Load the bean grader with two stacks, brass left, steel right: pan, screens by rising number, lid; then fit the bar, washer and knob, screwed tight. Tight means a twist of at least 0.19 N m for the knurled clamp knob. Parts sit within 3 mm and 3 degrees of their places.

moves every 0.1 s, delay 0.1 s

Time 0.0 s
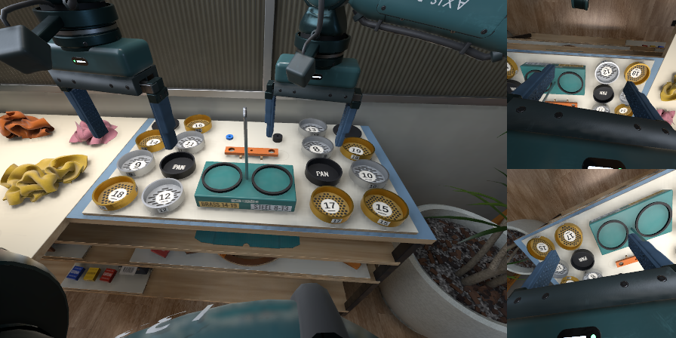C543 R527554334500600499403500524110e588510292 L459544321501600500403501524110e396489281 E514543

hold
B498503503
B494509512
B488517523
B483524532
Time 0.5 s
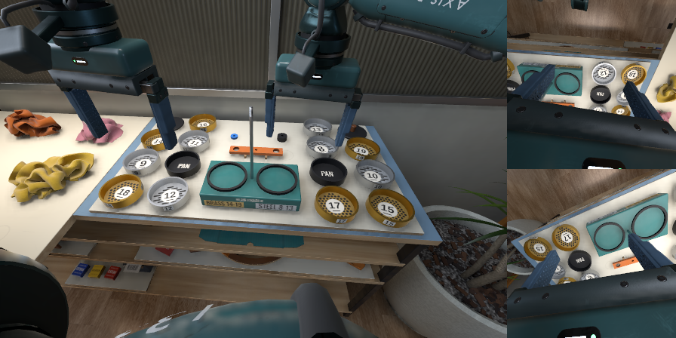C543 R526554334499600499403500524110e587510292 L459544321500600500403500524110e395489281 E514543

B480528536
B480528536
B483524532
B488517524
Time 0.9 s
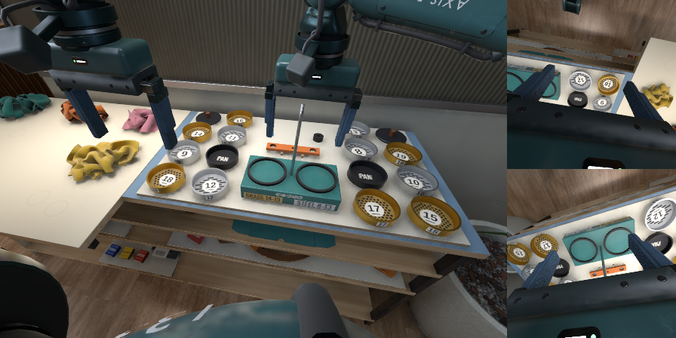C543 R527554334500600499403500524110e588510292 L460544321501600500403501524110e396489281 E514543

B494509512
hold
hold
hold
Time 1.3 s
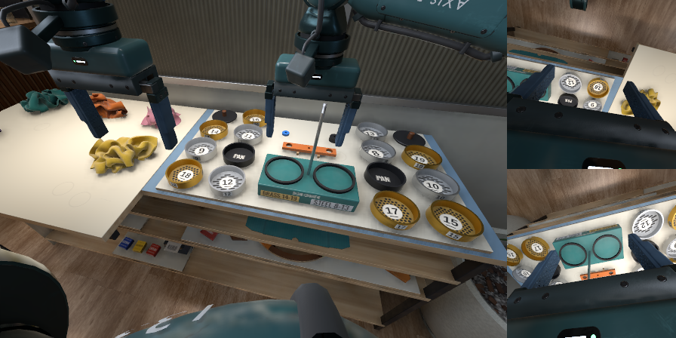C543 R527554334500600499403500524110e588510292 L459544321501600500403501524110e395489281 E514543

hold
hold
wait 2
E490503
E469508
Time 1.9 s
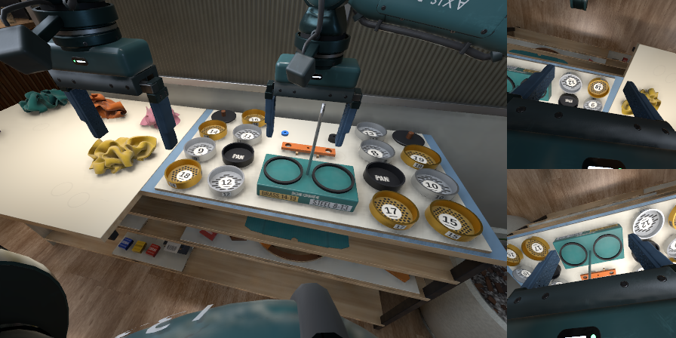C543 R526554334500600499403500524110e588510292 L459544321501600500403501524110e395489281 E514543

E446514
E438516
E452512
hold
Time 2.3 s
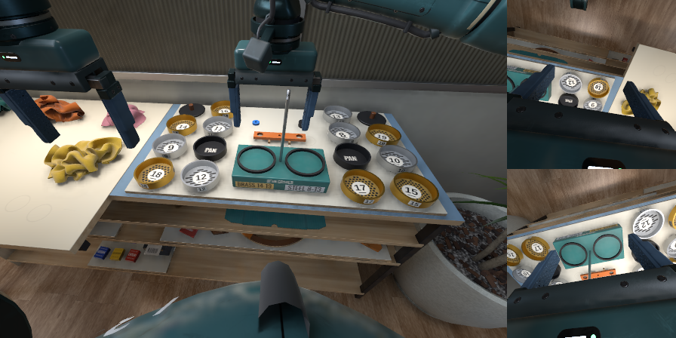C546 R505553337500600499400500504110e573509309 L442543311501600500400501504110e388488258 E502546

hold
hold
hold
hold
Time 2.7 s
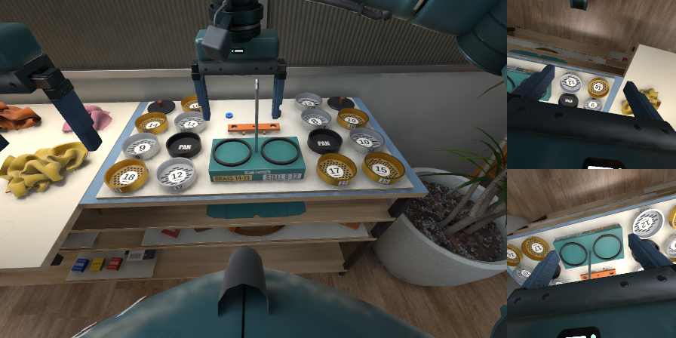C547 R498553338500600499400500497110e569509313 L437542307501600500400501497110e386488251 E498547

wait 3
R502500501500503500500
R505499501501506501500
R508499502501509501500
R510499503501512502500e511504500
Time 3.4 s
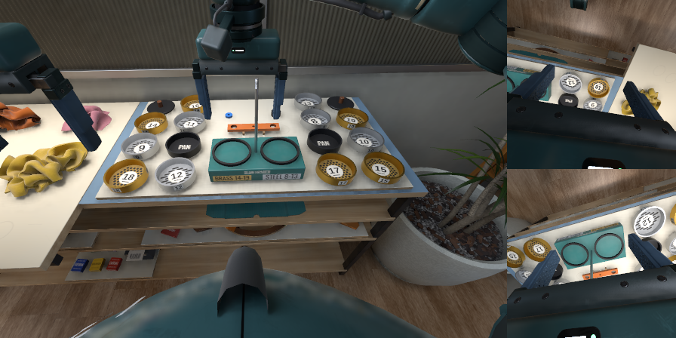C547 R500552338499600500400499504110e571509313 L437542307501600500400501497110e387488251 E498547

R512499503501515502500e514507500
R516499504501519502500e517506499
R518499504502522503500e519505498
R520499504502524504500e524506496
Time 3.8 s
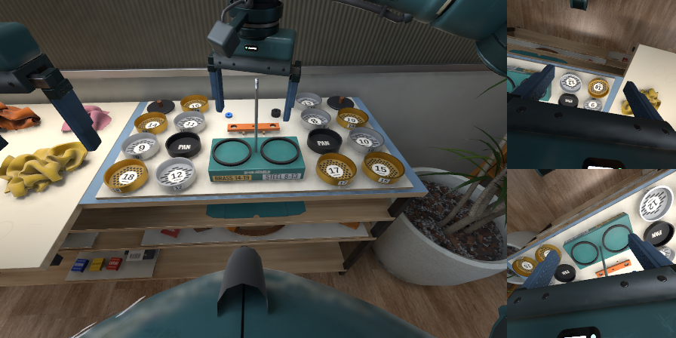C547 R506552340497600502404496529110e578511312 L437542307501600500400501497110e386488251 E498547

R523499504502527504500e525507495
R525498504502530504500e525507494
R526498504502532505500e528508492
R528499503502533506500e529508490
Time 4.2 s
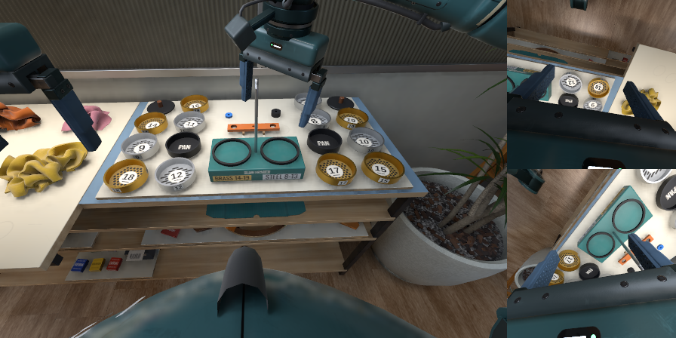C547 R516551341493599508425489565110e590514310 L437542307501600500400501497110e386488251 E498547

R530499502502535507500e530510488
R531499501502536507500e530509486
R531499500502537508500e529510485
R531499499502538509500e529510483
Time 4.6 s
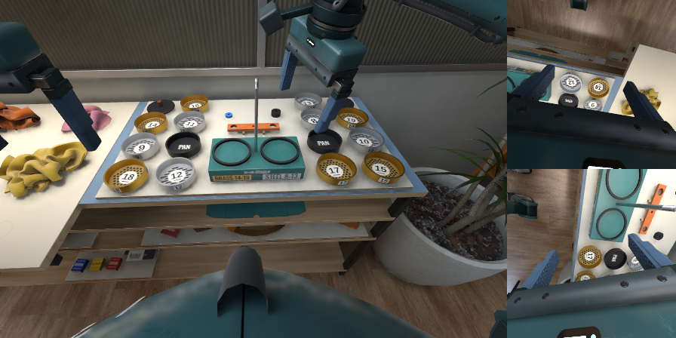C547 R529551342489598517470481594110e603519303 L437542307501600500400501497110e386488251 E498547

R532500499502538509500e528509481
R532500497502538509500e527510480
R531500496503538510500e525510479
R530499495503537510500e524510478
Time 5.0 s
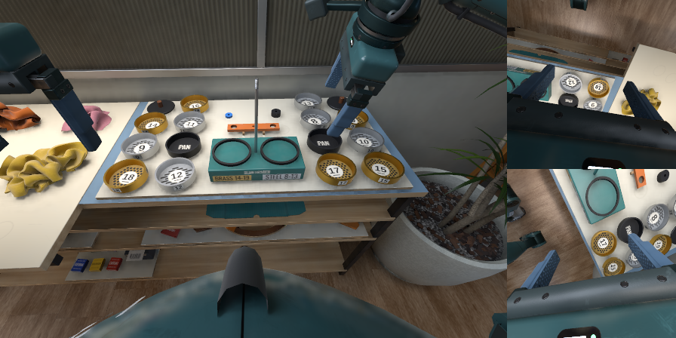C547 R543551341488596527529477593110e615523295 L437543307501600500400501497110e386488251 E498547

R529499494503535510500
R527500493503533510500
R525500493503531510500
R524500493503530510500
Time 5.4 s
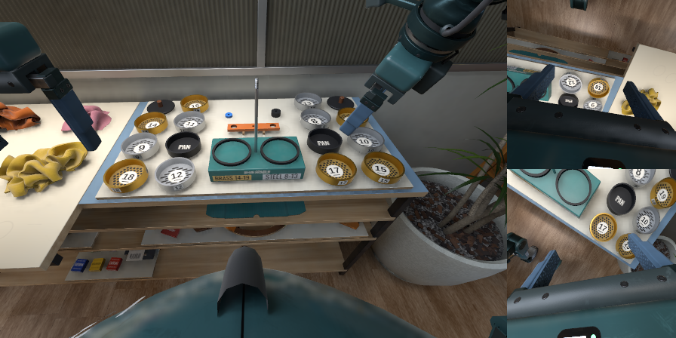C547 R556550338491592538575482564110e624526284 L437542307501600500400501497110e386488251 E498547

R522500492503527510500
R520500492503524509500
R517500493503522508500
R514500494503519507500
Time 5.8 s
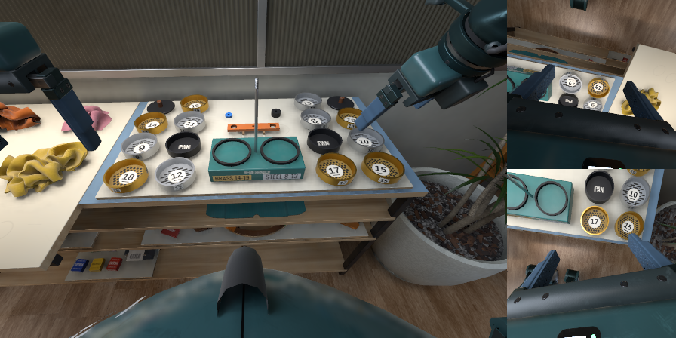C547 R565550335494589545595492529110e630528275 L437542307501600500400501497110e386488251 E498547

R512500495503515505500
R509500495502512504500
R507500496501509504500
R505500498501506502500
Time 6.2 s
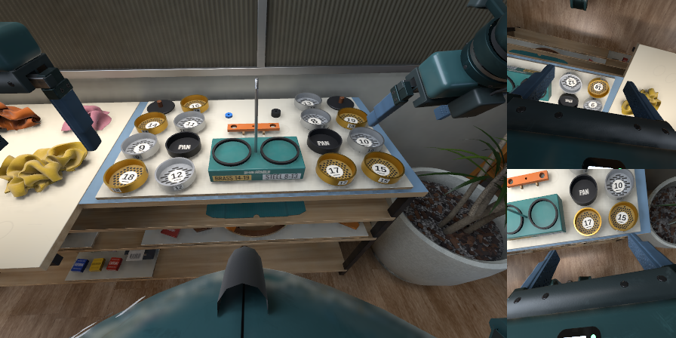C547 R570550332498587549600499507110e632529270 L437542307501600500400501497110e386488251 E498547

hold
hold
hold
hold
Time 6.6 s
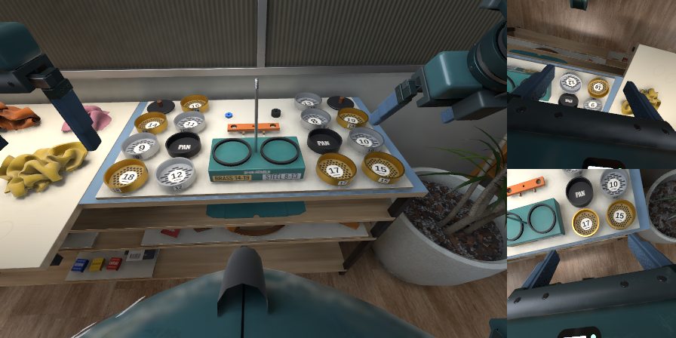C547 R571550332499587550600499503110e632529270 L437542307501600500400501497110e386488251 E498547

R500500500500500501500 L498500500500498500500
L494500501501494500500
R500500500500500500500 L490499502502490500500
L487500503503487500500
L484500503504484499500
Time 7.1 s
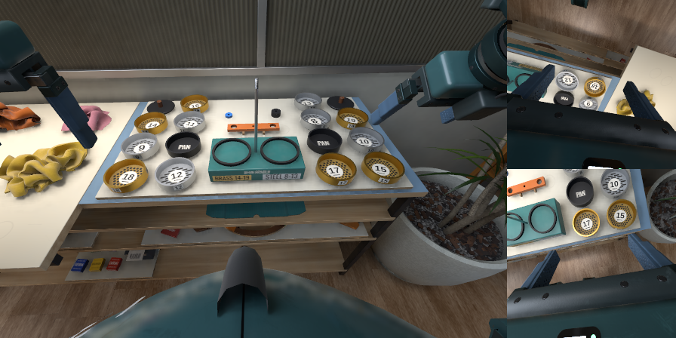C547 R571550332498587550600500503110e633529270 L434542308501600502401501487110e385489249 E498547

L481500503504480499500
L478501503504476498500
L475502504505473498500
L474504503505471497500e490514483
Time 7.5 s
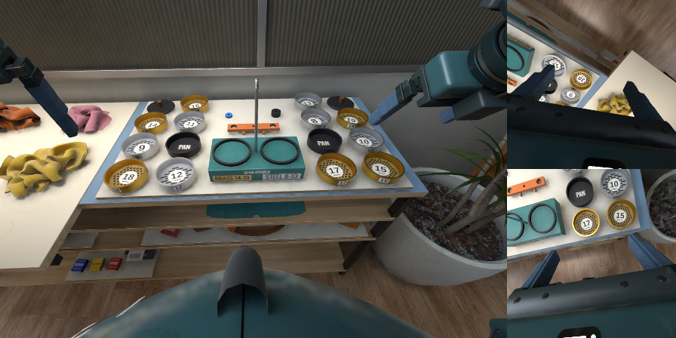C547 R571550332498587550600500503110e633529270 L425543309502600508411505456110e380495242 E498547

L473506503505469496500
L473508503505467495500
L475510503504466494500
L477513503504465492500
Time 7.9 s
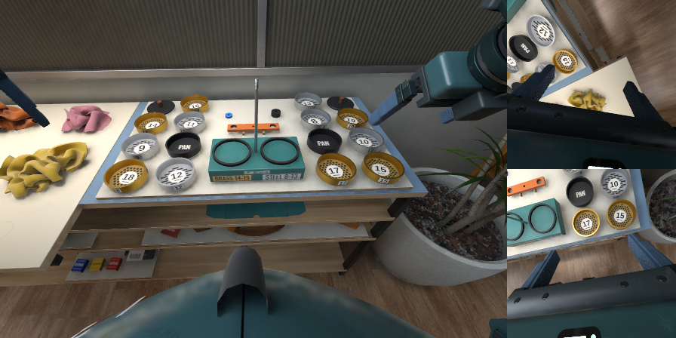C547 R571550332498587550600500503110e633529270 L413546310502599516442515420110e375504236 E498547

L479515504504464491500
L482517506503464491500
L487519508502464490500
L492520510502465490500e494529503
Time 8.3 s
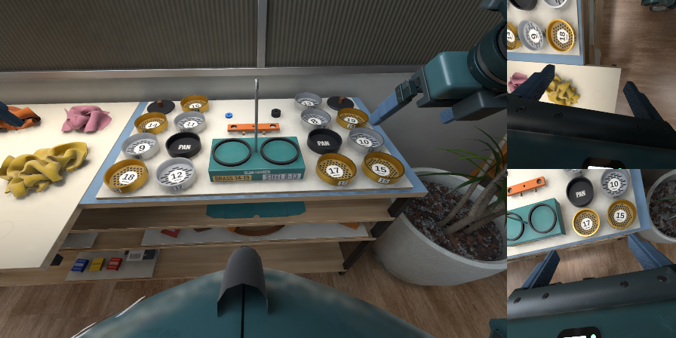C547 R571550332498587550600500503110e633529270 L405553312505597523495523403110e371518233 E498547

L496521512502466490500e494534508
L501521515501467489500e495533512
L507519517501468489500e498530516
Re500500499 L511518518501470490500e499528519
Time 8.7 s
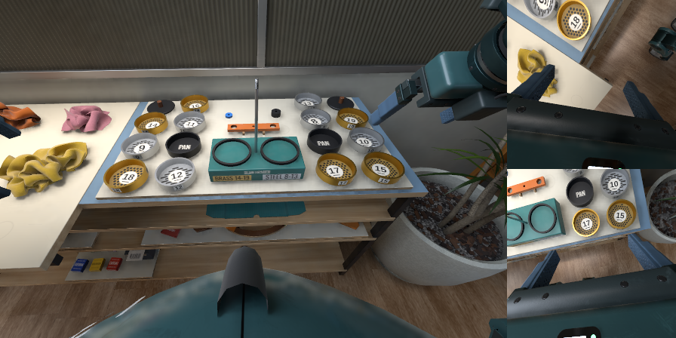C547 R571550332498587550600500503110e633529270 L404562318508596528546521414110e369532238 E498547

Re499504501 L515516520501472490500e501525522
L518512522502474491500e502521524
R500500500 L521510522502475492500e504516527
L523507521502477492500e506513528
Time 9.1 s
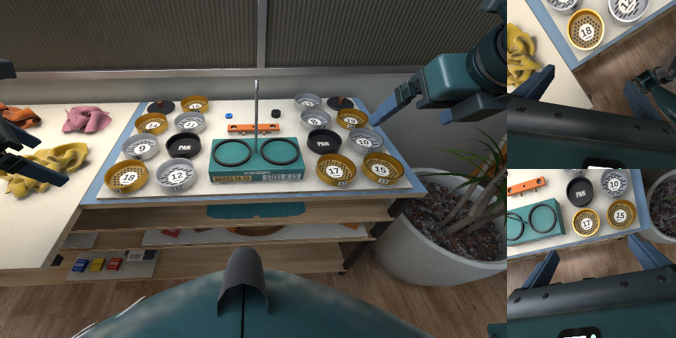C547 R571550332498587550600500503110e632530270 L411569327508594533580514441110e370541249 E498547

L524504520502479493500e506509527
L524503519503481494500e507504526
L524501519504482495500e508503526
L523499517504484495500e508501524
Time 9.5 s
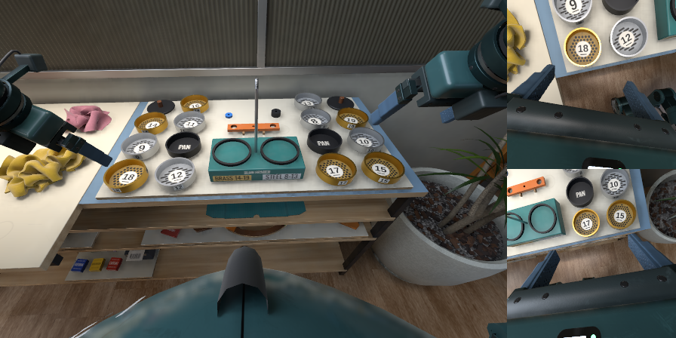C547 R571550332498587550600500503110e632530270 L421571336506592539595507469110e373544261 E498547

L521497515504486496500e508499522
L519496514504487497500e507497520
L518496512504489497500e508496519
L516496510504491497500e507496516
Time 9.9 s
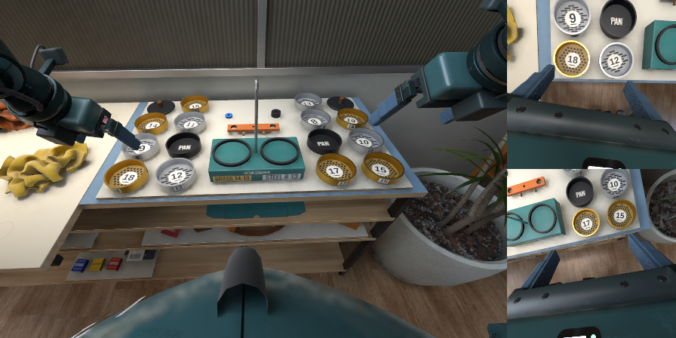C547 R571550332498587550600500503110e632530270 L430570343502589545599503490110e377543270 E498547

Re500499499 L513496508503492498500e506496513
L510497506503494498500e506496510
L507498504502496499500e504496507
L504499502501497499500e502498504
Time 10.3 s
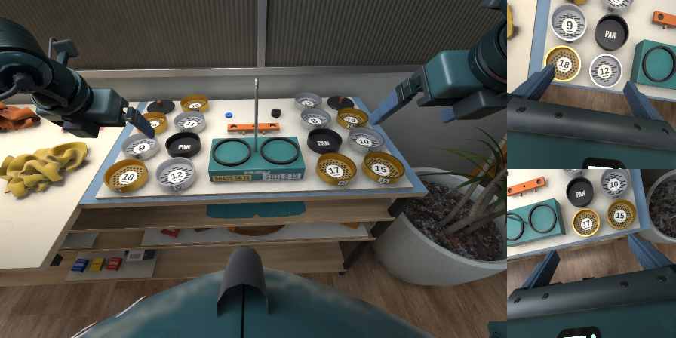C547 R571551332498587550600500503110e633530270 L435569346499587549600501501110e379542275 E498547

L502499502e502499503
L501499501
hold
hold
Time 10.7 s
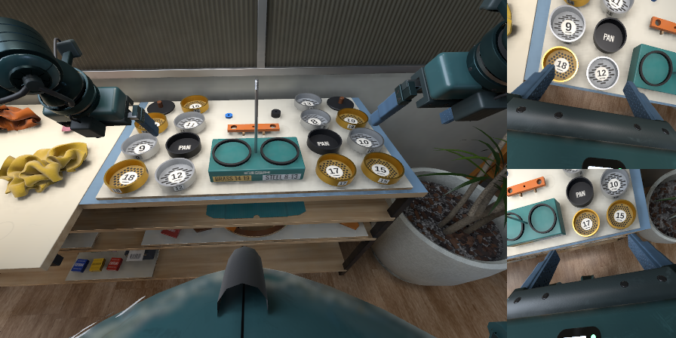C547 R571551332498587550600500503110e633530270 L436568347499587550600500503110e380542276 E498547

B503500500
B513500500
B528499500
L500502502500500500500 B543499501
B552500501
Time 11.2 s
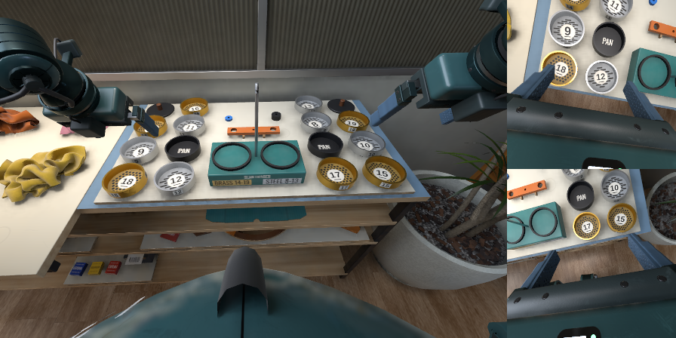C547 R571550332498586550600500503110e633530273 L436568347499587550600500503110e379542279 E498547

B556500501
B555500501
B550499501
B539499500
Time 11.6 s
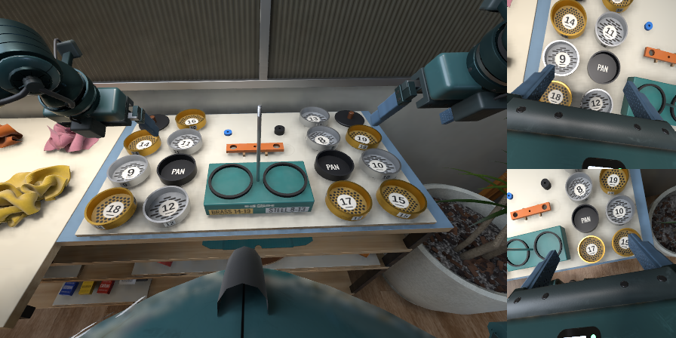C547 R571551332498587550600500503110e633530272 L436568346499587550600500503110e379542278 E498547

B525500500
B510500500
hold
hold
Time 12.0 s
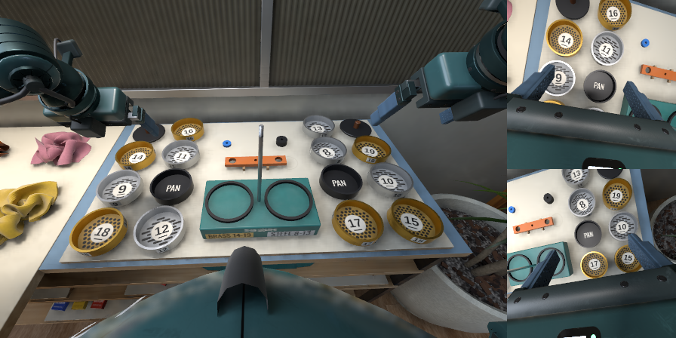C547 R571551332498587550600500503110e633530270 L436568346499587550600500503110e380542275 E498547

hold
hold
hold
hold
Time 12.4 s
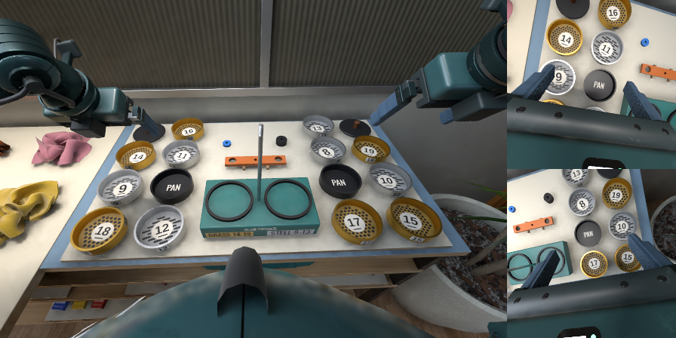C547 R571551332498587550600500503110e633530270 L436568346499587550600500503110e380542276 E498547

R498509504500500500460 L503508501500500500460
R496520509499500500460 L507516501499500500460
R495533514498500500460 L512526502498500500460
R493542517499500500460 L514534503498500500464
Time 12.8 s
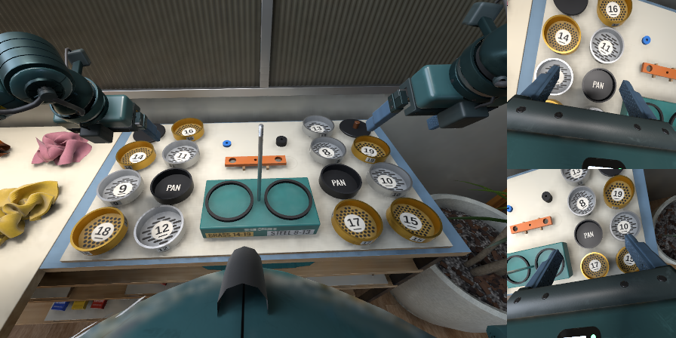C547 R569559336498587549600500503092e632532272 L439575347498587549600500503087e381544277 E498547

R492547519499500500500 L516540504498500500500
R492547520498500500500 L517542504497500499500
R492548521498500500500 L517540503
R492548520498500501500 L515536503498500500500
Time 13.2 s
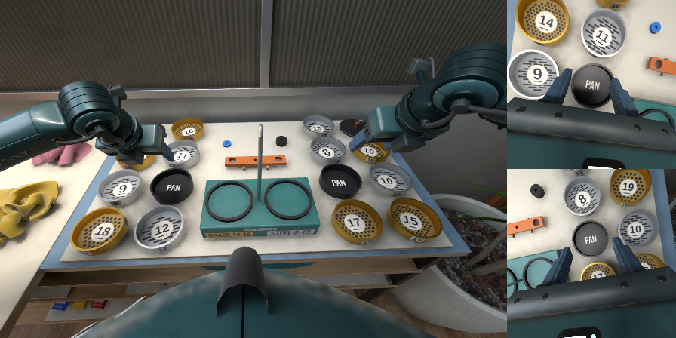C547 R566580344499589546600500503061e629539278 L446593349499589545600500503060e385552281 E498547

R492547519e490513514 L512527502498500500500
R493543518499500500500 L508518501
R494533514499500500500 L503509500
R496523510
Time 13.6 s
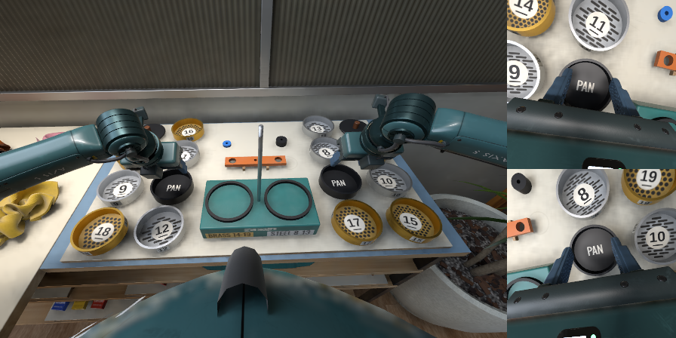C547 R563599351499590544600500503061e625545283 L450602349498590544600500503060e388556283 E498547

R498511505500500500500
hold
hold
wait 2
R502501495 L499501494
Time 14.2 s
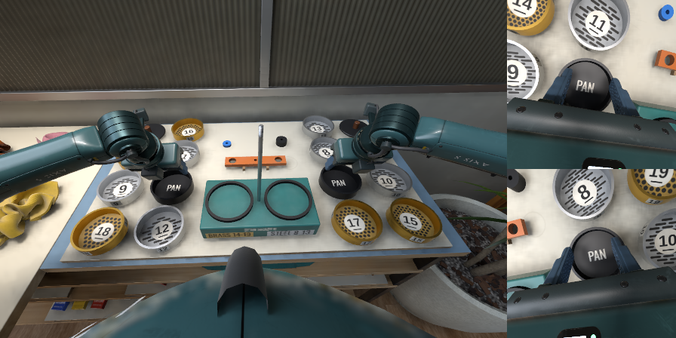C547 R562601353499590544600500503061e624547284 L450602349499590544600500503060e388556283 E498547

R504504489 L497504489
R503513491 L498512490
R501520496 L499519495
R500520499 L500520499
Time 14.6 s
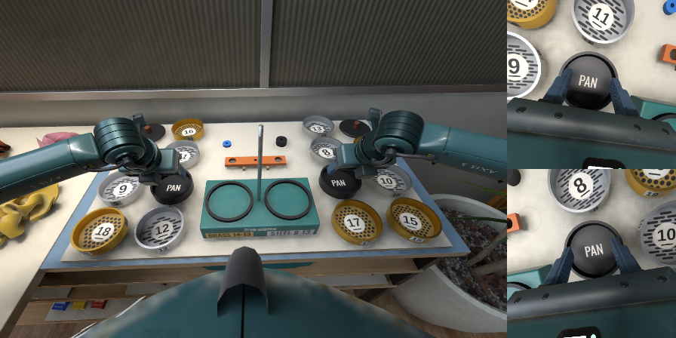C547 R563605349499590544600500503061e625548282 L449605346499590544600500503060e387558281 E498547

R499514500500500500520 L500515500499500500521
R500508500 L500508500
R500503500 L500503500
L500501500
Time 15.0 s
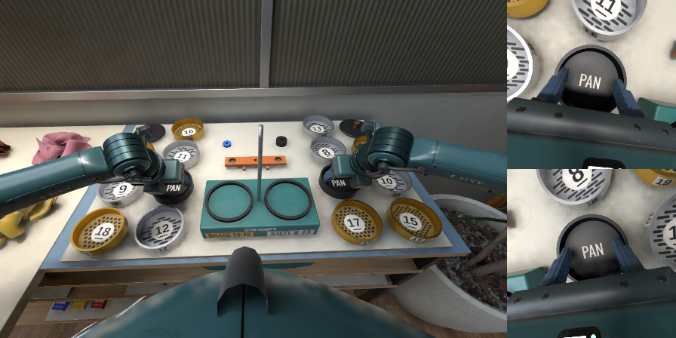C547 R563611349499590544600500503074e625550282 L449610346498590543600500503076e387559281 E498547

hold
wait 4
L500494500500501499500
L501485499e498491502
L506473497501502500500e500487506
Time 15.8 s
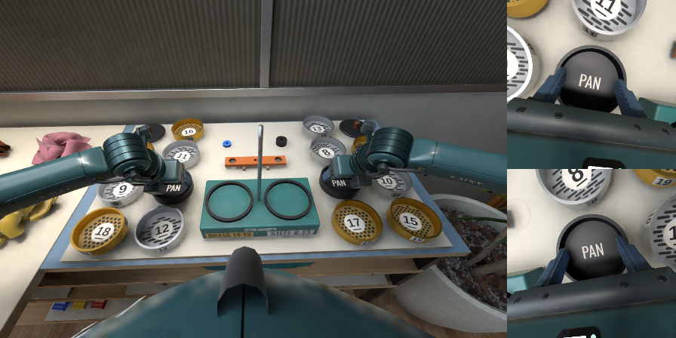C547 R564611349499590544600500503076e625550282 L449609345499590543600500503077e387558281 E498547

L513466494500503501500
L523466488500504500500
L530471481500505500500
L535479476500505500500
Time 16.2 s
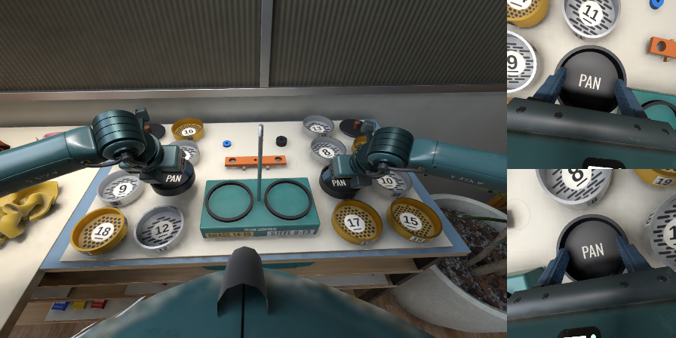C547 R563610349499590544600500503076e625550282 L456595341501590544600500498077e389554286 E498547

L538488473500505500500
L539495471500505500500
L539500471500505500500
L538503472500505500500
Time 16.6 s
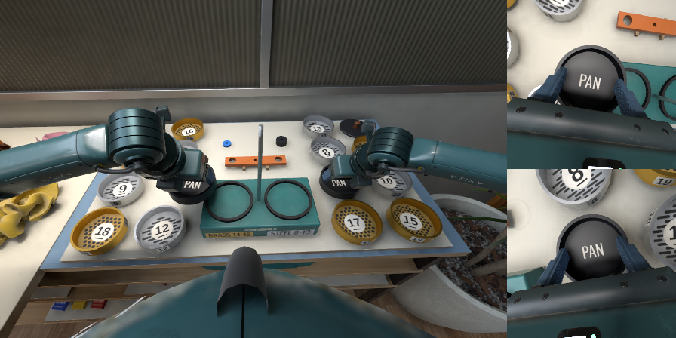C547 R563610349499590544600500503076e625550282 L473590330504590544599500490077e400556295 E498547

L534506475500504499500
L526505481499503499500e523505513
L518504487499502500500
L509502494500501500500
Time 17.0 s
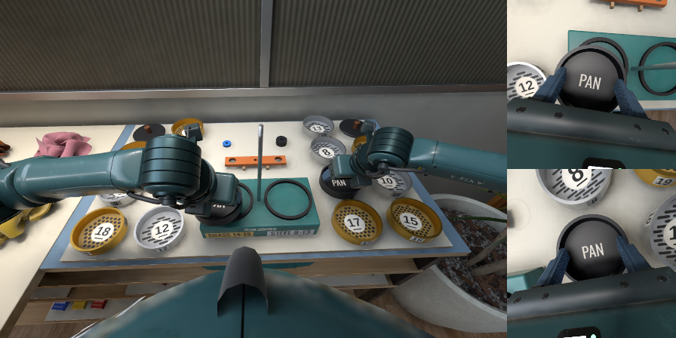C547 R563610349499590544600500503076e625550282 L486592320507590543599500485077e410559301 E498547

L502501498
hold
hold
L502501510
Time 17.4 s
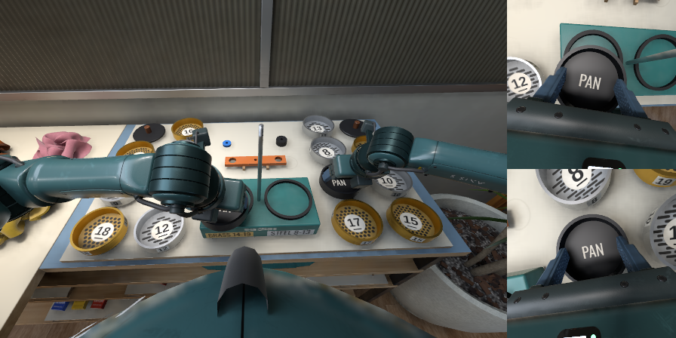C547 R563610349499590544600500503076e625550282 L488593319507590543599500484077e411559301 E498547

L504502520
L505504521
L504506516
L502508509
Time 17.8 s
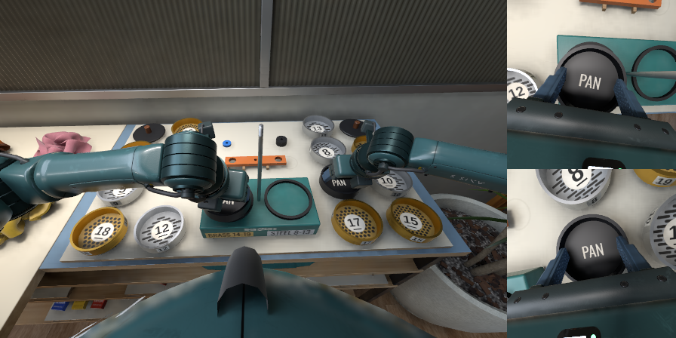C547 R563610349499590544600500503077e625550282 L489594326507590543599500484077e412559302 E498547

L501509504
L500506500
L500503499
hold
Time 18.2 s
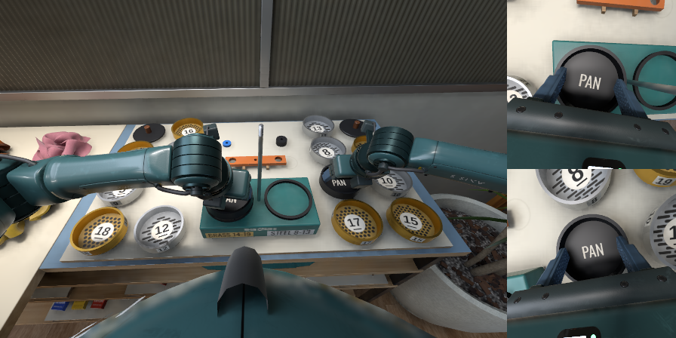C547 R563610349499590544600500503077e625550282 L490597328507590543599500484077e412560302 E498547

hold
L500501500500500500490
L500501500500500500490
L500501500500500500490
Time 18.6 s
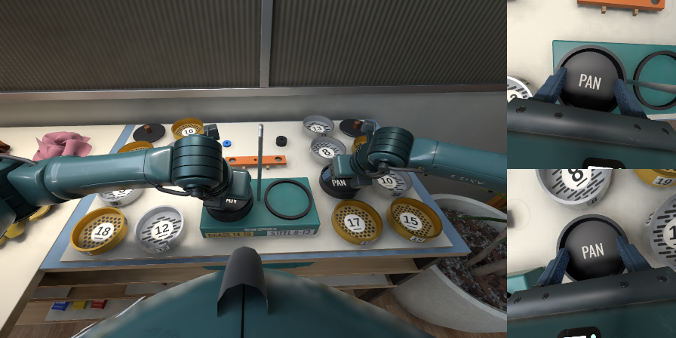C547 R563610349499590544600500503077e625550282 L490597328507590543599500484067e412560302 E498547

L500501500500500499493
L500500500
L500499500500500500500
hold
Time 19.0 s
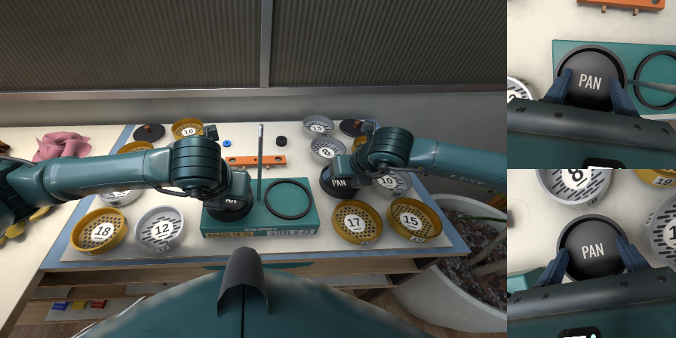C547 R563610349499590544600500503077e625550282 L490597328507590543599500484060e412560301 E498547

hold
hold
R500493500 L500492500
R499484500500499500500 L499484501
R494473497500498500500 L494480504
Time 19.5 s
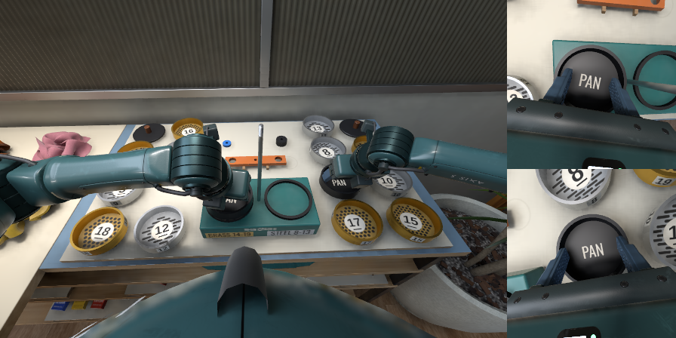C547 R563608349499590544600500503077e625549282 L490595328507590543599500484060e412559302 E498547

R488467493500497500500e500487504 L486481508500499500500
R479467485500496500500 L473487516500498500500
R471471478500495500500 L462495524500497500500
R466480473500495500500 L456500528500497500500
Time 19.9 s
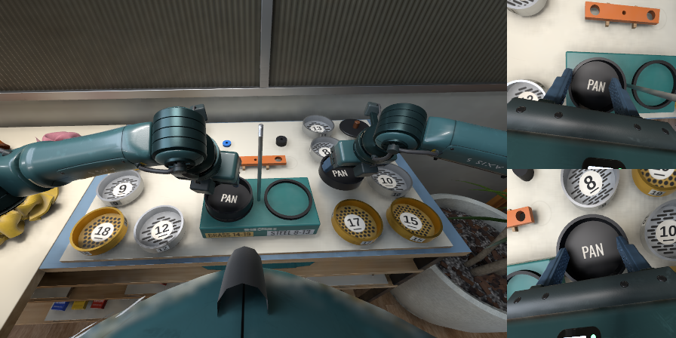C547 R556595345496590544600500508077e624544285 L481588333506590543599500486060e403555298 E498547

R464488470500495500500 L454503529500497500500
R463496469500495500500 L454505529500497501500
R463500469500495500500 L455506529500496501500
R464504470500495500500e476505524 L455508529500496500500e481494481
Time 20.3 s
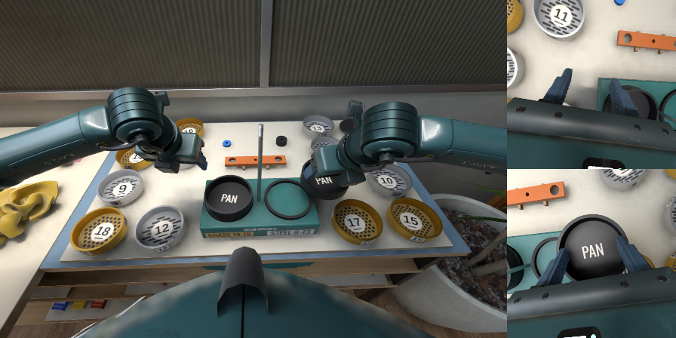C547 R540590332493590544599500516077e616546294 L461590346504590543600500491060e391553289 E498547

R467506473499495500500e473504523 L455509529500496500500
R475506480 L455509529501496500500
R484505486500498500500 L456509529501497500500
R492502493 L455510530500497500500
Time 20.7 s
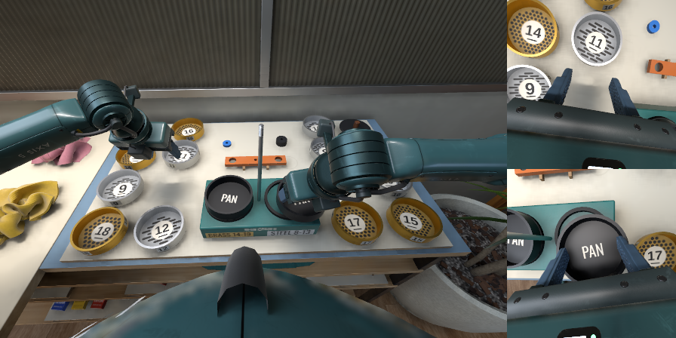C547 R528592321491590543598500521077e607548302 L441594358502590544600500496060e386551282 E498547

R497500498 L456510530500496500500
L457510529
L460509527501497501500
L469507521
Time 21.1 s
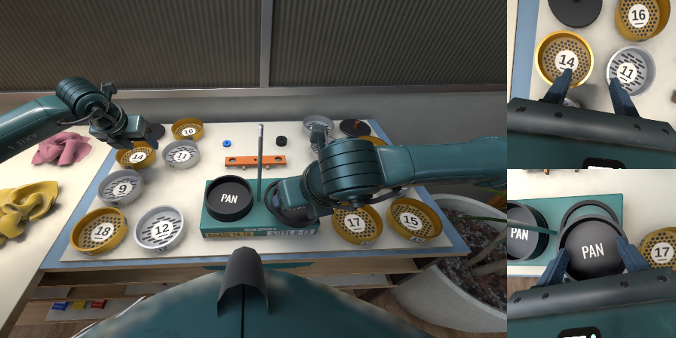C547 R526593320491590543598500522077e606548302 L422598371500590543600499501060e385552282 E498547

L480505514500498500500
L490502507500499500500
hold
hold
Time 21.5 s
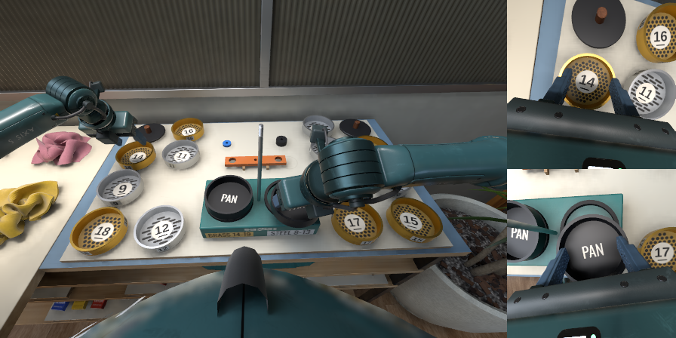C547 R526593320491590543597500522077e606548302 L414600376499590543600500503060e386552283 E498547

hold
R498501510 L500507498
R495501519 L499514496
R495504520 L499519496
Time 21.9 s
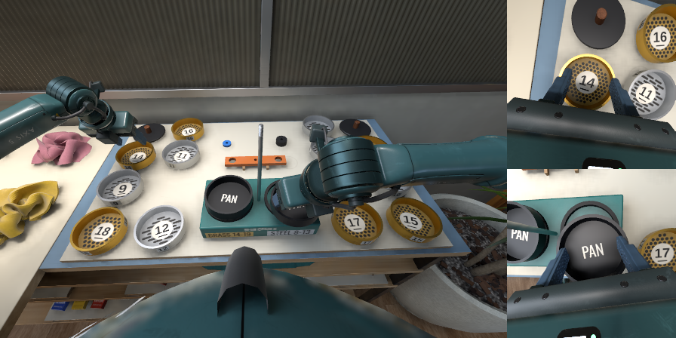C547 R526593323491590543598500522077e605548303 L414602376499590544600500503060e386553282 E498547

R496506515 L500520497
R498508508 L500516499
R499508503 L500512500500500500521
R500506501 L500506500
